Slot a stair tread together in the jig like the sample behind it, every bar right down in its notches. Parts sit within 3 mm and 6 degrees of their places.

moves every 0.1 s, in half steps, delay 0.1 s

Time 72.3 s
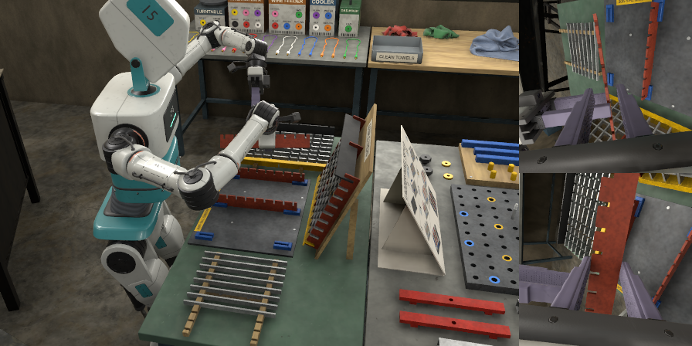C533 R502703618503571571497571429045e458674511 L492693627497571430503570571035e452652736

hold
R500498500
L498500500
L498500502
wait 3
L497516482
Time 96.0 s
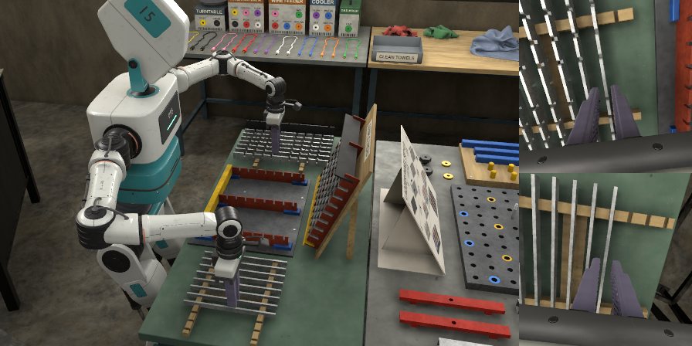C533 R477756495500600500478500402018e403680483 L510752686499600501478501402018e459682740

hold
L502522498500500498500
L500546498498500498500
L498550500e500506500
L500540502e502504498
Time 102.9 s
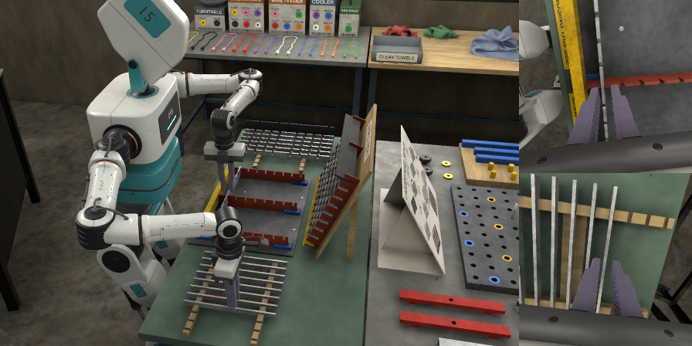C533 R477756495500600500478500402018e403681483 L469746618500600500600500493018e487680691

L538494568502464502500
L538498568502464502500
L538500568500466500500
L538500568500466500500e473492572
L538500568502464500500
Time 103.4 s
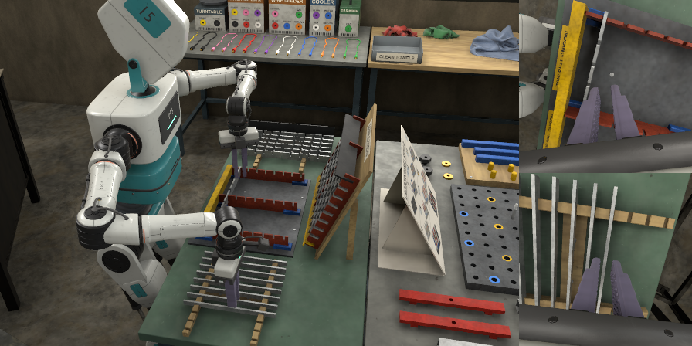C533 R477755495500600500478500402018e403681483 L479745636500600499596500527018e481680712

L538500568502464500500
L538500568502466500500
L538500568502466498500
L538500568500464498500
L538500568500464500500
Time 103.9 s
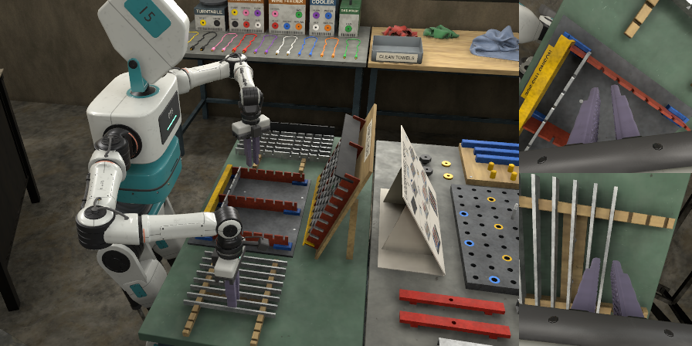C533 R477756495500600500478500402018e403681483 L490745655500600500582500558018e471680728

L538500568502466500500
L538500568502466500500
L538500568500464500500
L538498568500464500500e470492530
L538500566502466500500
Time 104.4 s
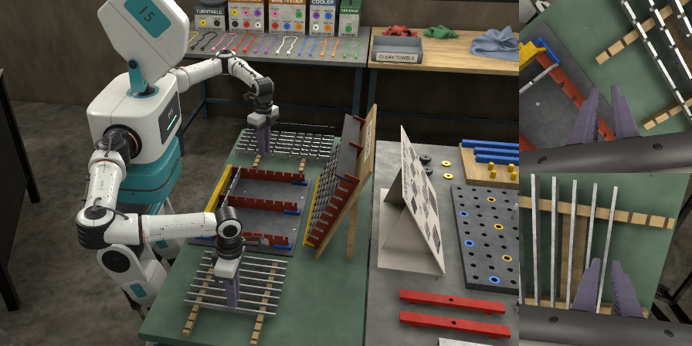C533 R477755495500600500478500402018e403680483 L500745674500600500557500582018e461679738

L540502566502466498500
L538508566500464498500
L536516566500464500500
L530524554502470500500
L520530533502476498500
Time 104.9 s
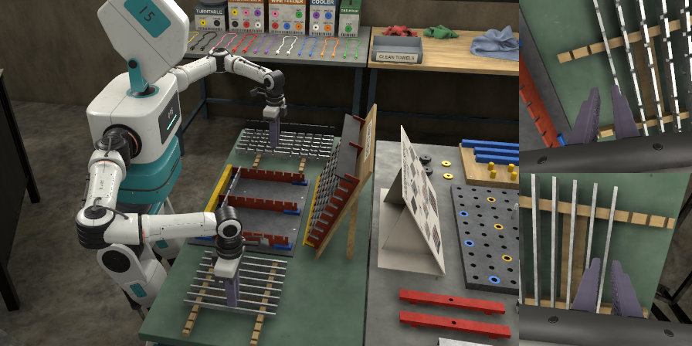C533 R476755495500600500478500402018e403680483 L510748691499600500531500595018e456680742

L509526515500484498500
L502512506500494500500
hold
hold
hold
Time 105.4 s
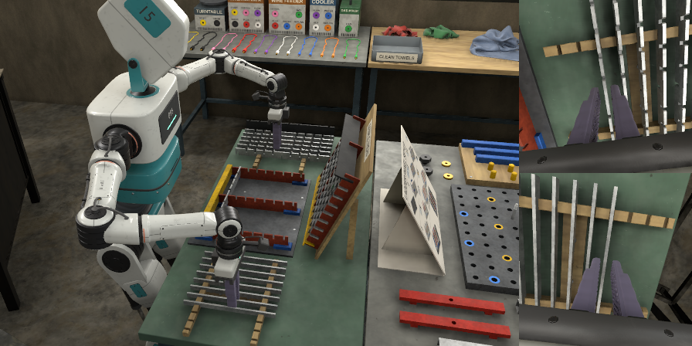C533 R477756495500600500478500402018e403680483 L511752694500600500521500598018e455681743

L500524498
L500546498
L500550500
L500540500
L500524500
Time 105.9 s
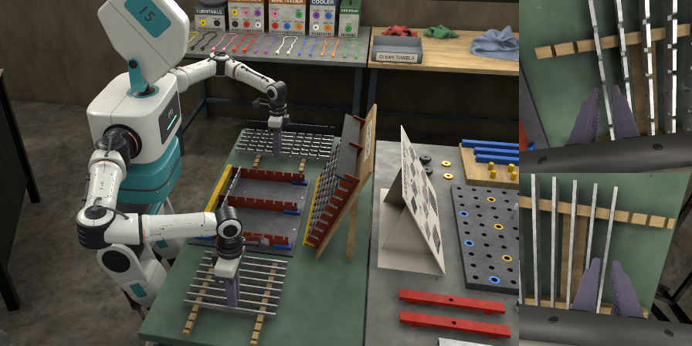C533 R477756495500600500478500402018e403680483 L512761693500600500522500598018e456684742

hold
hold
L500500500500500500482
hold
hold
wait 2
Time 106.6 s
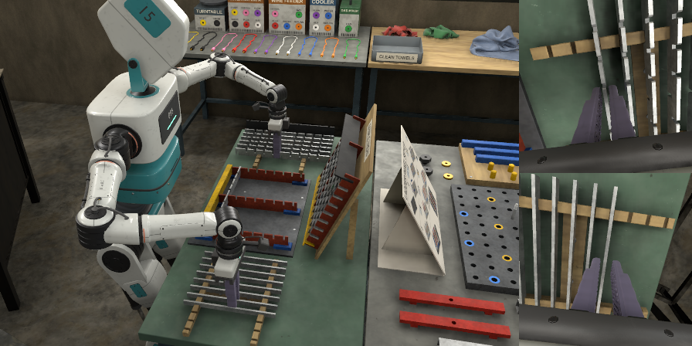C533 R477756495500600500478500402018e403680483 L512763694500600500522500598004e456685742

hold
L500494500
L500462500
L500426496500502498500e498470504
L491424481500516498500e504472498
L482440463500532500500
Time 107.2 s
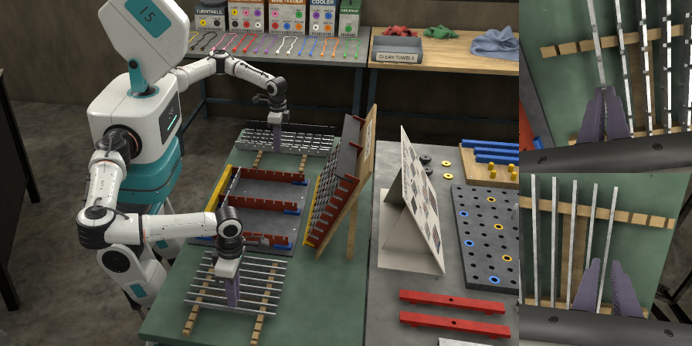C533 R476756495500600500478500402018e403681483 L511751692500600500527500596005e456680743

L475464448500538500500
L470482438500538500500
L468492432500538500500
L468496432500538500500
L468498434500538500500
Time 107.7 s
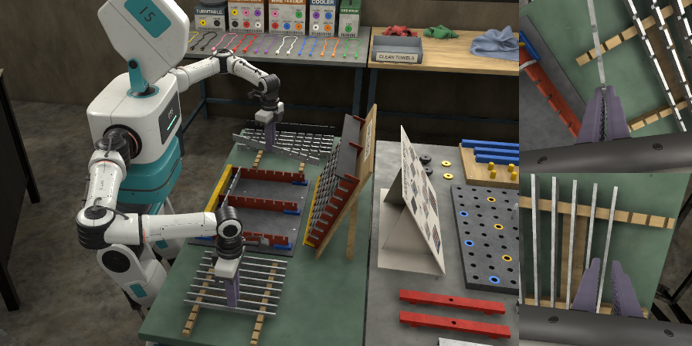C533 R477756495500600500478500402018e403681483 L503746675500600501560499580005e462680738

L468498434498536500500
L466498432498536500500e530496470
L466498432500538500500e534494464
L468498434500538500500e535498458
L468500434498538500500e533500456
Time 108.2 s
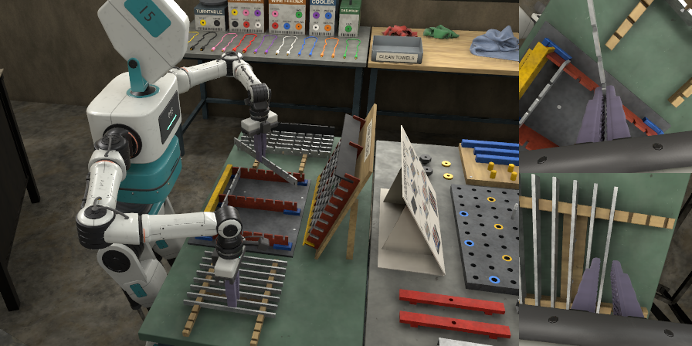C533 R477756495500600500478500402018e403680483 L493746657500600501585499553005e471680728

L468498434498538500500e533500452
L468496434500538500500e535500446
L468498432500538500500e533502446
L468498432498536500500e530498440
L468498434498536500500
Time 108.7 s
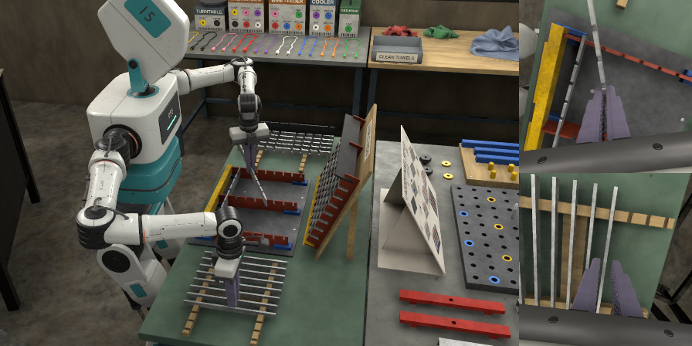C533 R477756495500600500478500402018e403681483 L485747638500600501598499519005e481680712

L468498434498538500500
L468500434498538500500
L468504436500536500500
L473510448500532500500
L479516461498524500500
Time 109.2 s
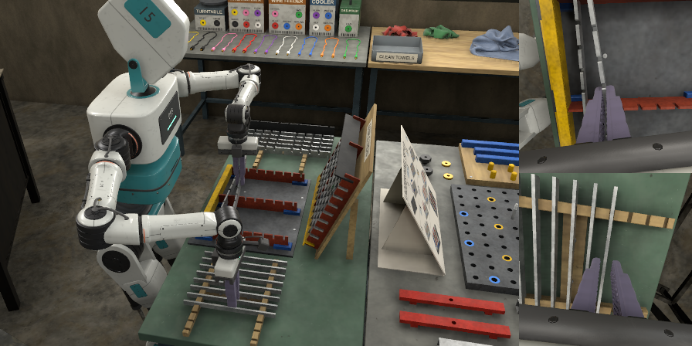C533 R477756495500600500478500402018e403681483 L476748621501600501599500484005e486681694

L491510481498512500500
L498502494
hold
hold
L500500500498500502500
L500504500
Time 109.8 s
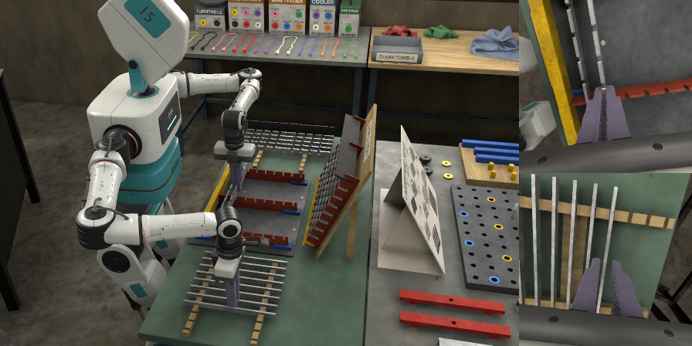C533 R477756495500600500478500402018e403681483 L475750618501600501598500479005e487682692

L500508500498500502500
L500514500
L500516500
L500516500
L500514498
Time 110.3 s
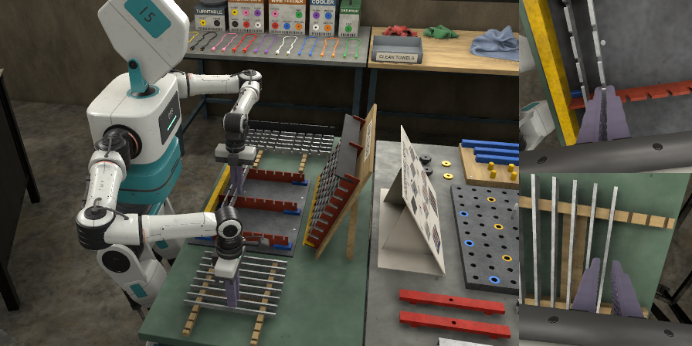C533 R477756495500600500478500402018e403681483 L475754618499600500598501479005e487685693

L500514498
L498516500
L500520500
L500512500
hold
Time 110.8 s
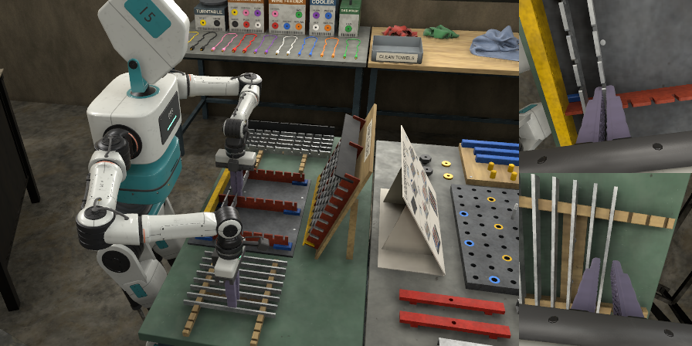C533 R477756495500600500478500402018e403681483 L475759618499600500598501479005e486687692

hold
L500502500500500500513
hold
hold
hold
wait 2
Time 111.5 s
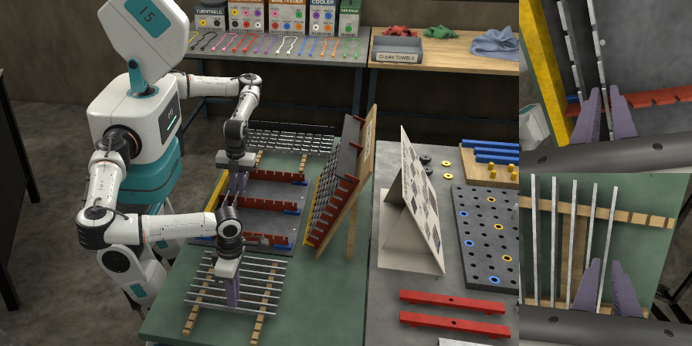C533 R477756495500600500478500402018e403681483 L475759618499600500598501479018e486687692

L500482500
L500450500e502468500
L505436512500492500500e501456512
L514446533500478500500e494470536
L523466553500468500500e488486557
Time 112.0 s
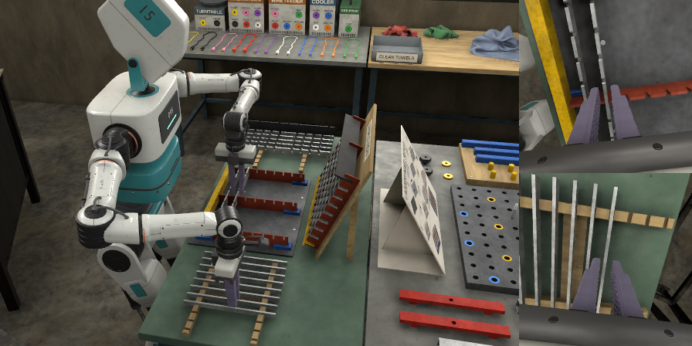C533 R476756495500600500478500402018e403680483 L476749620500600500599500483018e486681696

L530484564500464500500e482488567
L530494568502464500500
L532496568502464500500
L532498568500466500500
L533502570500466500500
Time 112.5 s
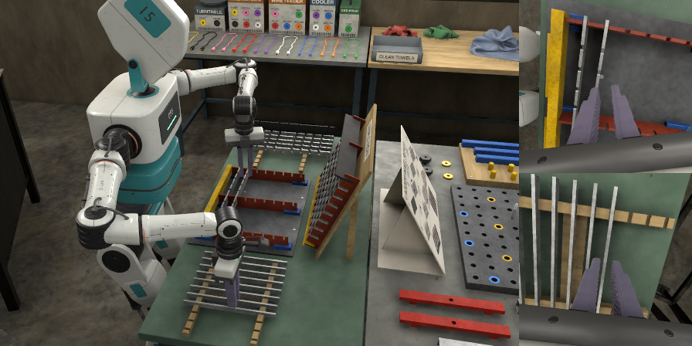C533 R477756495500600500478500402018e403681483 L483745636500600500599500514018e481679711

L533502570502464500500
L530500568502464500500
L530500568500466500500
L532500568500466500500
L532500568502464500500
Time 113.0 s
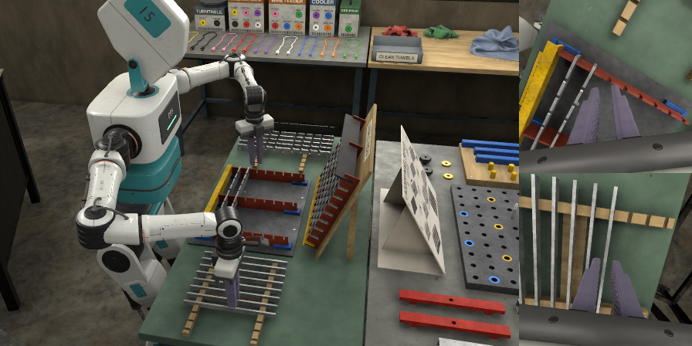C533 R477756495500600500478500402018e403680483 L493745657500600499587500549018e469680730

L532500568502464500500
L532500568502466500500e466492536
L533498570500466500500
L533498570500466500500
L530500568502464500500
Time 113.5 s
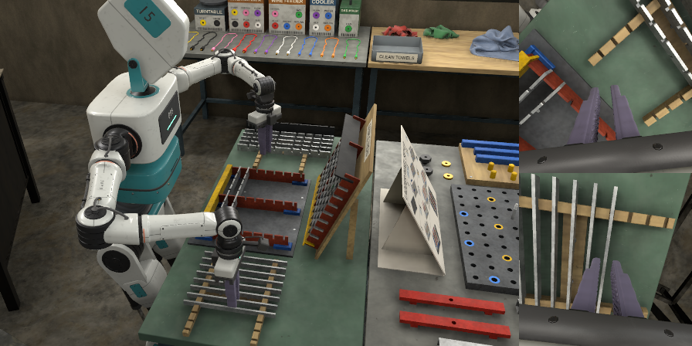C533 R476756495500600500478500402018e403680483 L501745674500600500568500573018e461679738

L530502568502464500500
L532502568502466500500
L532508568500466498500
L530516566500466498500
L525524552502468500500
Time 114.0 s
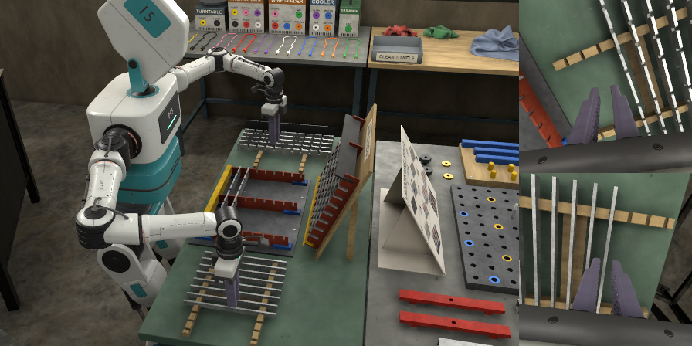C533 R477756495500600500478500402018e403680483 L510747695500600500537500593018e453680745

L516530533502474500500
L509526515502484500500
hold
L500502500
hold
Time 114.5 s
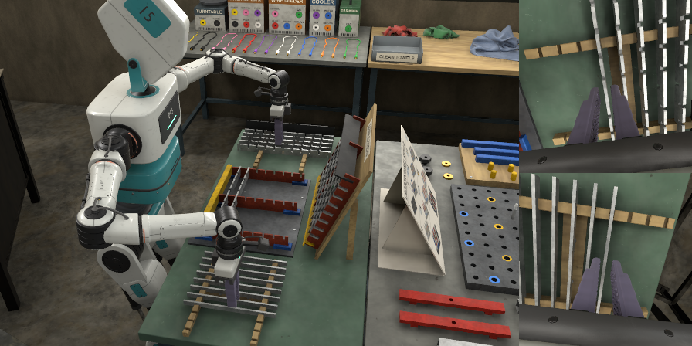C533 R477756495500600500478500402018e403680483 L513752702500600501521500598018e452681745

hold
L500524500498500498500
L500546500
L500550500e500506500
L500542500
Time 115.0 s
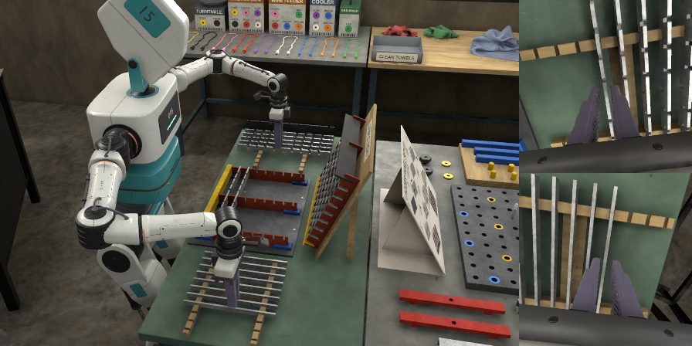C533 R476756495500600500478500402018e403680483 L513757702500600500521500598018e452683745

L500522498
hold
L500500500
L500500500500500500482
hold
hold
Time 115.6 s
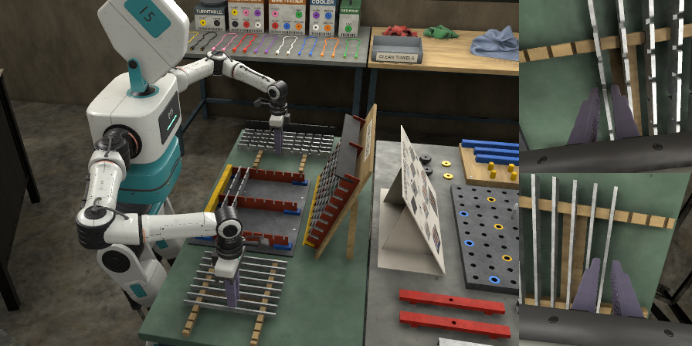C533 R477756495500600500478500402018e403681483 L513763702500600500521500598018e452684745

hold
hold
hold
L500492500
L500462500
L500428496500504498500
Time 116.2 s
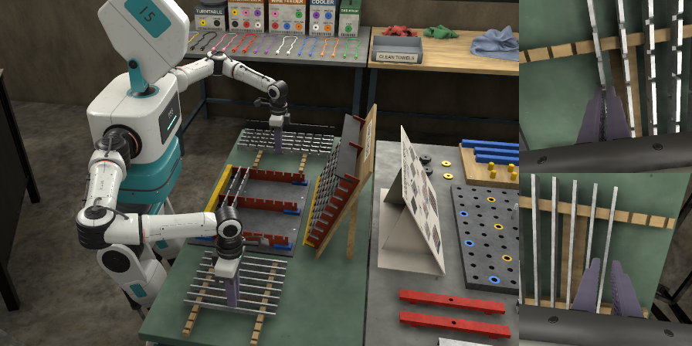C533 R477756495500600500478500402018e403681483 L513760702500600500521500598005e452683745

L491422481500516498500
L480440465500528500500
L471464450500534500500
L466482440500536500500
L464492436500534500500
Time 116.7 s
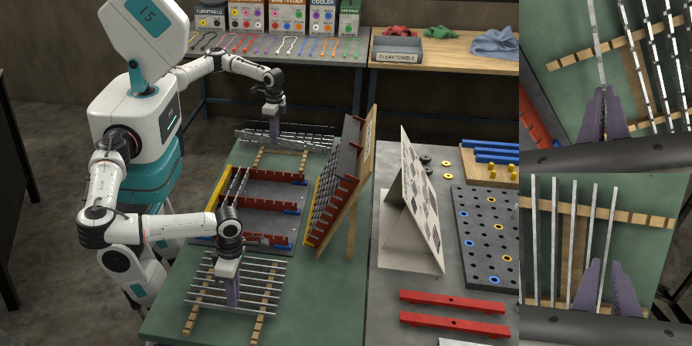C533 R477756495500600500478500402018e403681483 L507747691501600500546500589005e453680744

L464496436500534500500e521492487
L466498434500534500500
L470498432500534500500
L471498430498536500500
L474498432498536500500
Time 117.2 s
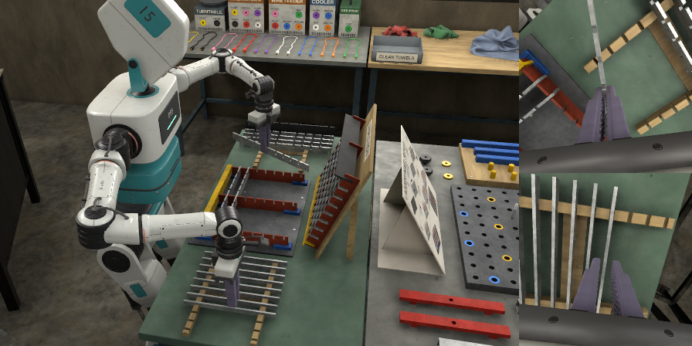C533 R477756495500600500478500402018e403680483 L499746675501600501570499571005e459679740

L474498432500534500500
L475498429500534500500
L479498429498534500500
L479498429498534500500e539496451
L481498427500536500500e541492445
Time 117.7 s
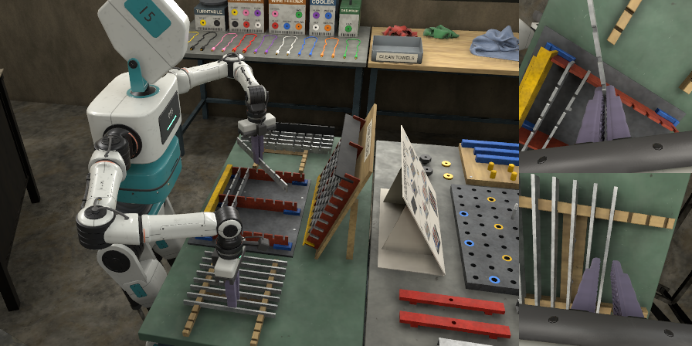C533 R477756495500600500478500402018e403680483 L492747655500600500590500544005e470680729

L481496427500536500500
L483496427498534498500
L483498429498534498500
L481498429500534500500
L481498427500534500500
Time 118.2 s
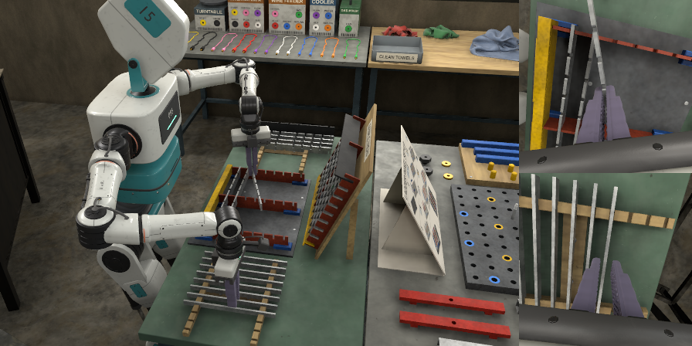C533 R477756495500600500478500402018e403680483 L487747633501600501600499508005e483680708

L483502427498534500500
L484506433498534500500
L487510447498528500500
L492514462498520498500
L497508482498510498500e503496482
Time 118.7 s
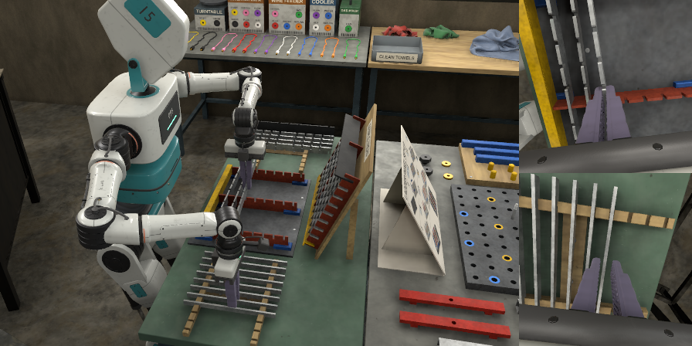C533 R477756495500600500478500402018e403680483 L483749617501600500598499480005e487682692

Re498500500 L498502496
hold
hold
hold
hold
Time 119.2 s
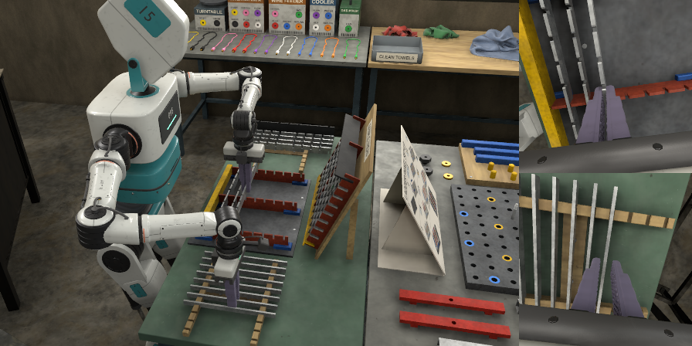C533 R477756495500600500478500402018e403680483 L483750616501600500598499479005e487681692

L500500500500500502500
L500506500500500504500
L500512500498500504500
L500514500
L500514500
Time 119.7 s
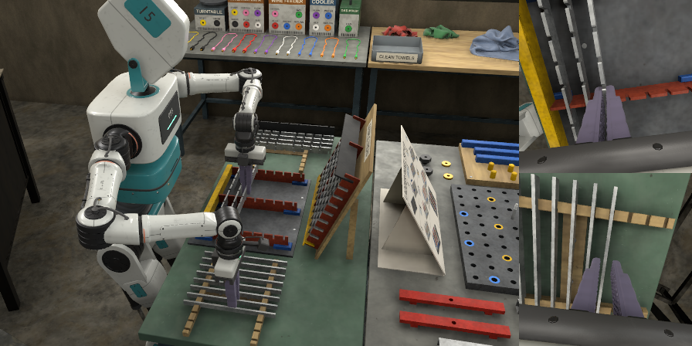C533 R477756495500600500478500402018e403680483 L483753616499600499598501479005e487682692

L500514500
L498514500
L500514500
L500518500500500500500
L500522500
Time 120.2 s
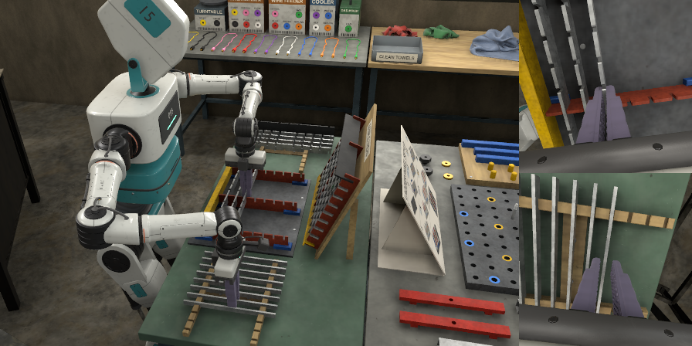C533 R476756495500600500478500402018e403680483 L483758616499600500598501479005e487685691

L500514500
hold
hold
L498504502502500500513
hold
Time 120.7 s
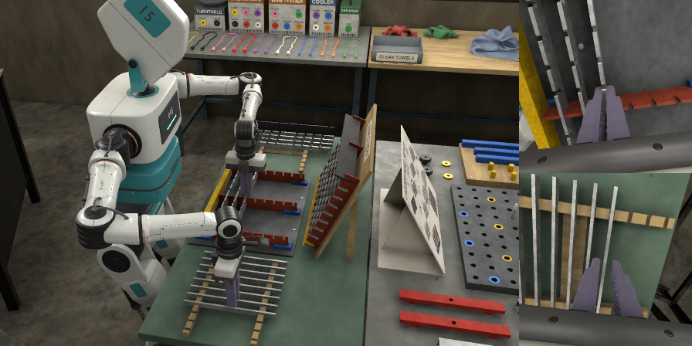C533 R477756495500600500478500402018e403680483 L483759616499600499598501479005e486686692

hold
hold
hold
hold
L500494500
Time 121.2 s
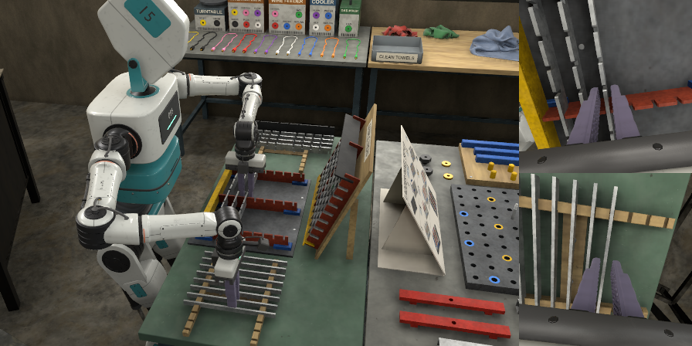C533 R476756495500600500478500402018e403680483 L483760617499600499598501479018e486686692

L502468500
L502440504500498500500
L508440524500484500500
L517456549502472500500
L524474567502466500500
